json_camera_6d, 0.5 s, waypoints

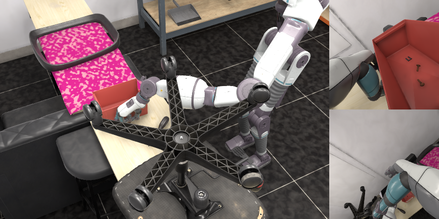R -26 -657 1557, 2 91 -42, -96 14 26, 119, tips 21 -14 152, 30 130 154, 6 130 155. L -177 64 1847, -2 66 75, 91 -29 28, 6, tips 24 -38 133, 27 -75 136, 8 -55 83. Camera 1388, -3 -70 -72
{"right": {"position": [-0.026, -0.657, 1.557], "rotation": [-0.294, -0.399, -0.868, -0.956, 0.138, 0.261], "gripper": 0.119, "thumb": [0.021, -0.014, 0.152], "index": [0.030, 0.130, 0.154], "middle": [0.006, 0.130, 0.155]}, "left": {"position": [-0.177, 0.064, 1.847], "rotation": [-0.406, -0.687, 0.602, 0.914, -0.294, 0.280], "gripper": 0.006, "thumb": [0.024, -0.038, 0.133], "index": [0.027, -0.075, 0.136], "middle": [0.008, -0.055, 0.083]}}

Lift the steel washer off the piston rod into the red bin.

{"right": {"position": [-0.026, -0.657, 1.557], "rotation": [-0.294, -0.399, -0.868, -0.956, 0.138, 0.261], "gripper": 0.119, "thumb": [0.021, -0.014, 0.152], "index": [0.030, 0.130, 0.154], "middle": [0.006, 0.130, 0.155]}, "left": {"position": [-0.172, 0.047, 1.815], "rotation": [-0.406, -0.688, 0.602, 0.914, -0.296, 0.278], "gripper": 0.003, "thumb": [0.025, -0.040, 0.133], "index": [0.027, -0.072, 0.134], "middle": [0.009, -0.055, 0.085]}}
